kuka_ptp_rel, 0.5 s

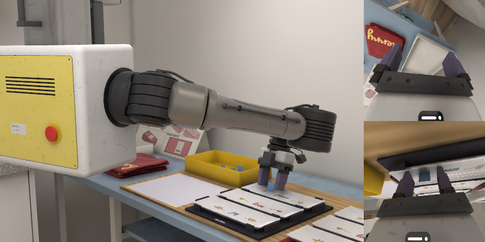R joints 71 49 -83 85 92 -91 -126, 523 -312 47, -28 9 -95, -31 -95 0, 52. L joints 79 82 -68 115 93 -100 34, 407 449 236, 0 0 -100, 0 100 0, 94. Torso joints 376. Base. Camera -752 -802 475, 83 53 -17, 53 -85 -1

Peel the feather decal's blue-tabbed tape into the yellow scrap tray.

R: PTP_REL {A1 1.23, A2 0.43, A3 0.68, A4 1.16, A5 0.37, A6 -1.35, A7 4.79}
R: GRIP(53.6)
